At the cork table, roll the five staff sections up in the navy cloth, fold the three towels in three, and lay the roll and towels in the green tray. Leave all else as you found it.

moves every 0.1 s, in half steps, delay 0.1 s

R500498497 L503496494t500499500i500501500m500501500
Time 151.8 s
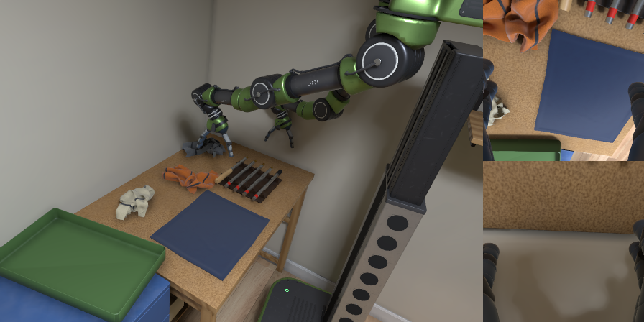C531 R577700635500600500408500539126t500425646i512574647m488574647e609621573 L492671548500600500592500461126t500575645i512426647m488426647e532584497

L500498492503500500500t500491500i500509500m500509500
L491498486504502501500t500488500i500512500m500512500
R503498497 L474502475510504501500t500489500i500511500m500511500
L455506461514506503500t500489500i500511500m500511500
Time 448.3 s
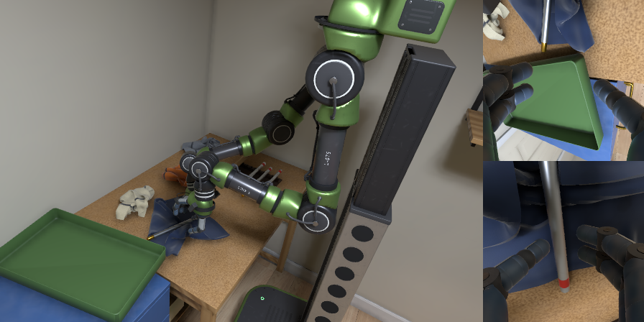C531 R473718496486597518437478574026t500478645i512521646m488521647e548623515 L473685450459588525563547438059t500539645i512462647m488462647e567637419

R501498499
hold
R501498501
hold
R501500501
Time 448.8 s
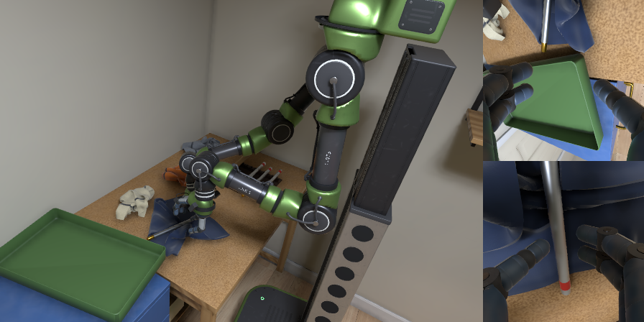C531 R473718496486597517437478574026t500478645i512521646m488521647e547622515 L474685450459588525563547438059t500539645i512462647m488462647e567637419

R504504501
R506512503500498500500
R507522501
R507530501
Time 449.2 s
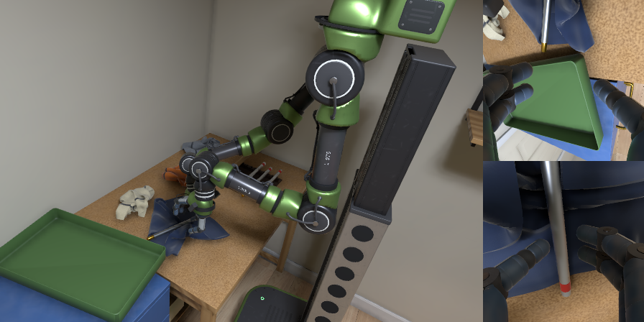C531 R474720496486597517436478574026t500478645i512521646m488521647e545621515 L474685450459588525563547438059t500539645i512462647m488462647e567637419

R504534501500498500500
R504530501
R501522501
R504512501
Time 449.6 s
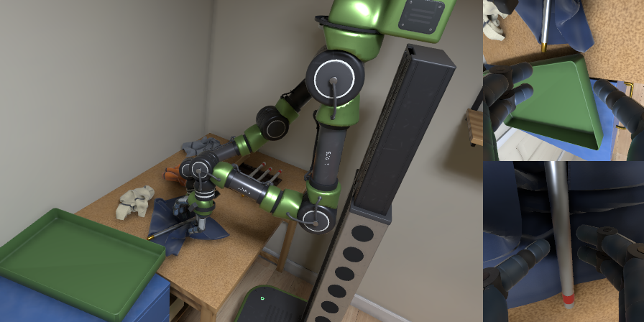C531 R474725496486597517436478573026t500478645i512521646m488521647e541618514 L474685450459588525563547438059t500539645i512462647m488462647e567637419

hold
R503500500
hold
hold
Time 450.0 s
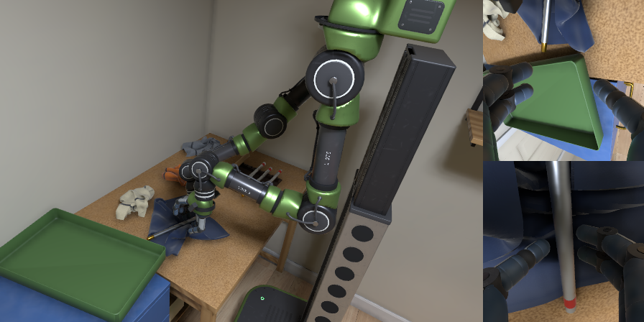C531 R474726496486597517436478573026t500478645i512521646m488521647e539616514 L474685450459588525562547438059t500539645i512462647m488462647e567637419

hold
Rt500503500i500496500m500496500
Rt500504500i500495500m500495500
Rm500495500
Rt500504501i500495500m500495500
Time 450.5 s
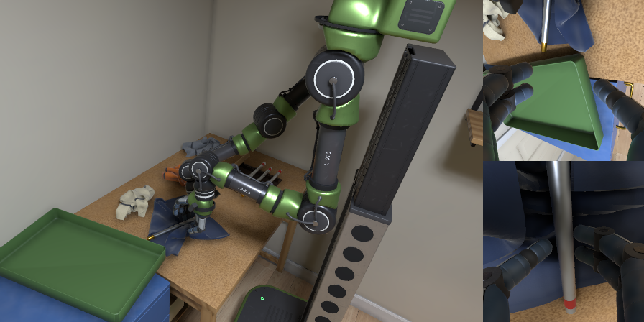C531 R474726496486597517436478573019t500481645i512517646m488517647e538616513 L474685450459588525563547438059t500539645i512462647m488462647e567637419

Rt500504501i500495500m500495500
Rt500504500i500495500m500495500
Rt500501500i500499500m500494500
Rt500507497i500495498m500495498
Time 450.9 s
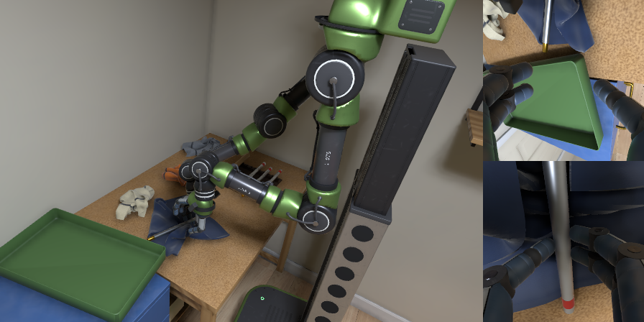C531 R474726496486597517436478573013t500483646i512514647m488513647e538616513 L474685450459588525563547438059t500539645i512462647m488462647e567637419

Rt500513495i500491497m500491496
Rt500518492i500487495m500488494
Rt500517493i500488495
hold
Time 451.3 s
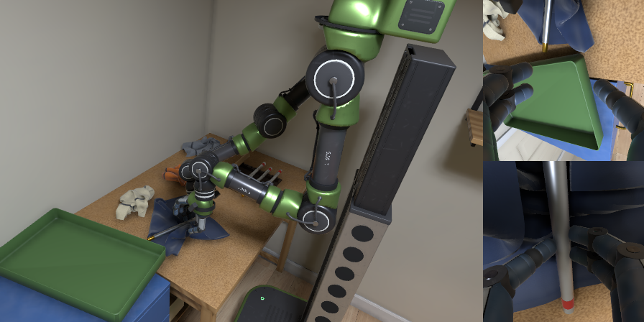C531 R474726496486597517435478573010t500485645i512513647m488512647e538616513 L474685450459588525563547438059t500539645i512462647m488462647e567637419

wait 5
R506492503t500517493i500487495m500487495
R510486507m500486494
R517476514
R526468523
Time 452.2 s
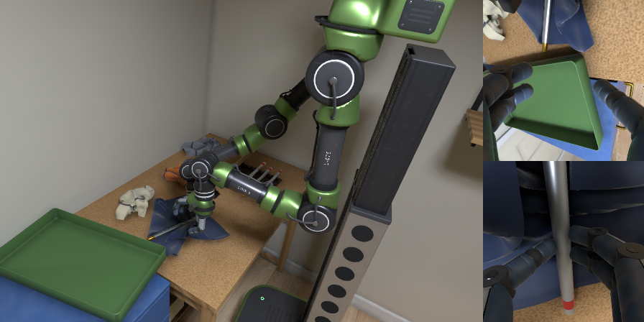C531 R474725496486598517435478573010t500485645i512513647m488512647e543620515 L473685450459588525563547438059t500539645i512462647m488462647e567637419

R535462530499498501500
R544460535
R550462541500496500500
R551466545500496500500
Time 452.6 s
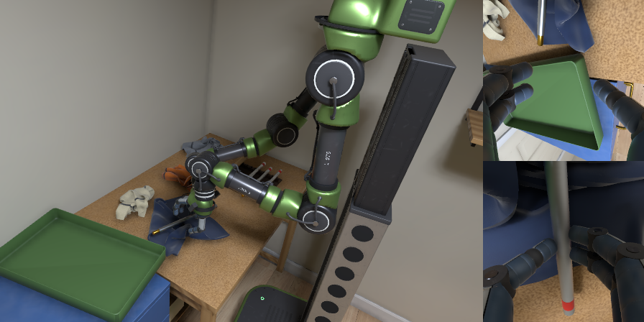C531 R479720500485598516435478573010t500486645i512513647m488512647e554627518 L474685450459588525562547438059t500539645i512462647m488462647e567637419

R551474545501494501500
R548482542
R538488532
R527494521501498499500
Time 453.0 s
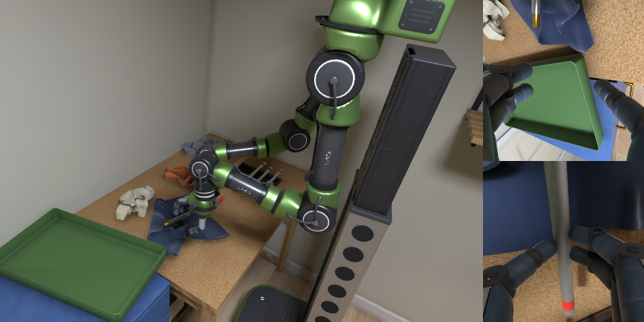C531 R487715508484597516433478571010t500486645i512513647m488512647e567633522 L474685450459588525562547438059t500539645i512462647m488462647e567637419

R516496513
hold
hold
hold
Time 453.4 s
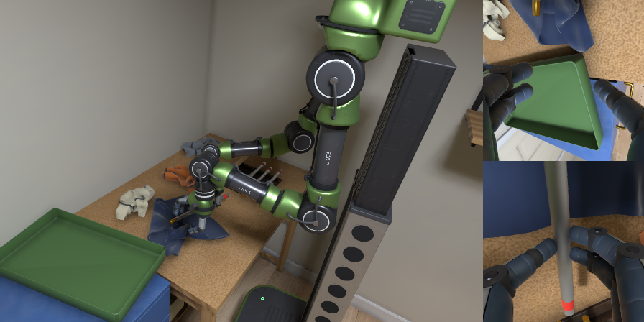C531 R491714511484597516432478570010t500486645i512513647m488512647e571634523 L474685450459588525562547438059t500539645i512462647m488462647e567637419

R506498506
R510496516500498500500
R517494531500496500500
R524490547499494499500
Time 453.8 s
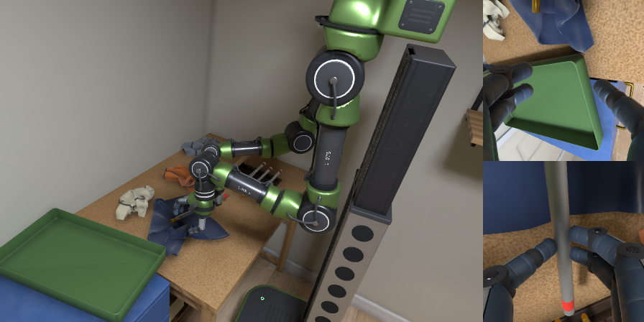C531 R492714512485597516432478570010t500486645i512513647m488512647e571634523 L474685450459588525562547438059t500539645i512462647m488462647e567637419

R531488562497494500500
R537486571499492499500
R541488575499492499500
R540488576500490500500
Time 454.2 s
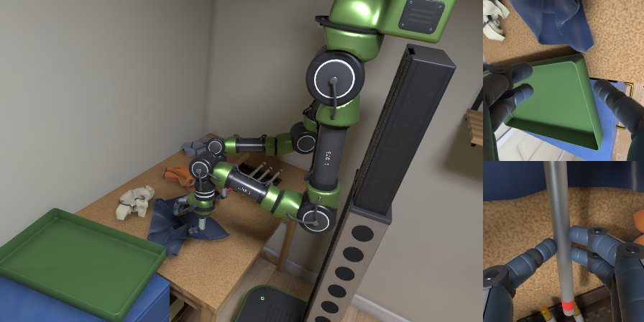C531 R497712523484598514429479567010t500486645i512513647m488512647e577635525 L474685450459588525562547438059t500539645i512462647m488462647e567637419

R541490578500490500500
R540492576501490499500
R540492576500490497500
R540494576500492497500
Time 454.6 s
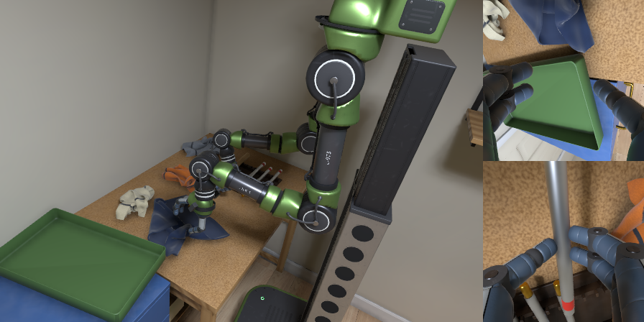C531 R504710538484598513424480562010t500486645i512513647m488512647e584637528 L474685450459588525562547438059t500539645i512462647m488462647e567637419

R540494579501492501500
R541498578503492506500
R543498579
R544500580503494506500
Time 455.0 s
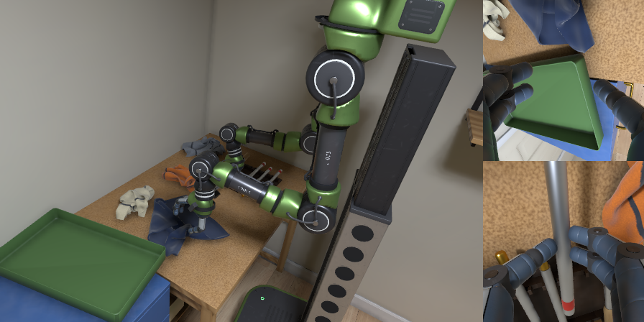C531 R510710550482598512422479559010t500486645i512513647m488512647e587637528 L474685450459588525562547438059t500539645i512462647m488462647e567637419

R544500583504496504500
R547502586504496501500
R547502589504496501500
R549504590504494499500
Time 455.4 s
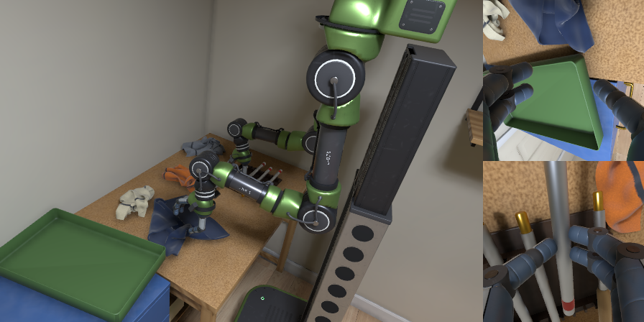C531 R518710566479597513421476556010t500486645i512513647m488512647e591637529 L474685450459588525562547438059t500539645i512462647m488462647e567637419

R547504589503494497500
R544506586501494496500
R541508580500496494500
R537510573499496493500
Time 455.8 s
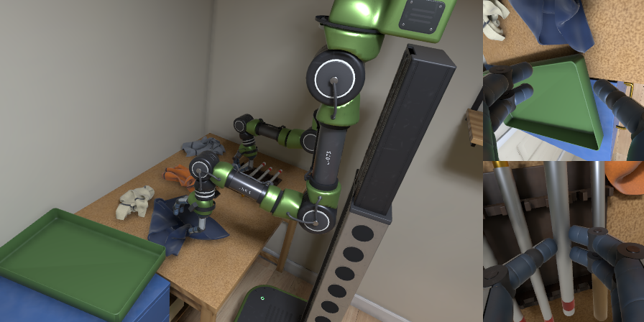C531 R525711579480597512419477553010t500486645i512513647m488512647e590637530 L474685450459588525562547438059t500539645i512462647m488462647e567637419

R531512562497496492500
R526514551494496492500
R519526538494498492500
R513538527494500492500
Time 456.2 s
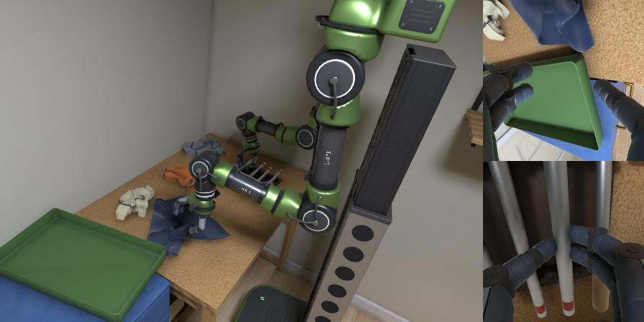C531 R531715591485598509416483552010t500486645i512513647m488512647e585636537 L474685451459588525562547438059t500539645i512462647m488462647e567637419

R507540516
R506532508499500496500
hold
hold
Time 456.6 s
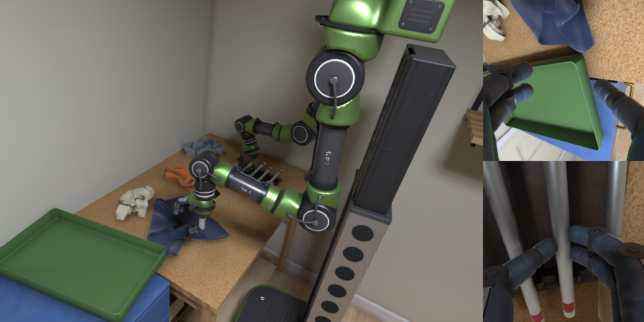C531 R532720593488599507416486552010t500486645i512513647m488513647e582635540 L474685451459588525562547438059t500539645i512462647m488462647e567637419

Ri500486494
R503500497
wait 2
Rt500508497i500493497m500493497
Rt500499500i500499500m500499500
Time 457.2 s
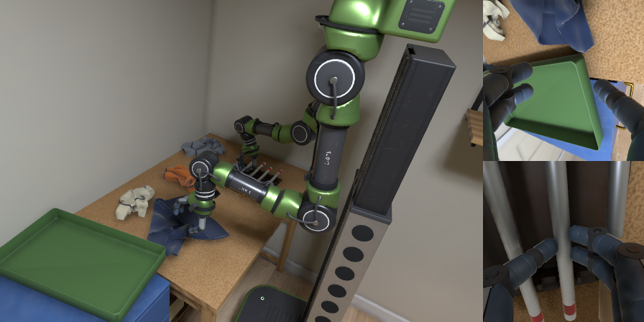C531 R532721593488599507416486552010t500486645i512513647m488513647e582635541 L474685451459588525562547438059t500539645i512462647m488462647e567637419

Rt500498500i500501500m500501500
Rt500497500i500502500m500502500
Rt500497500i500503500m500503500
R501500499t500495500i500505499m500506499
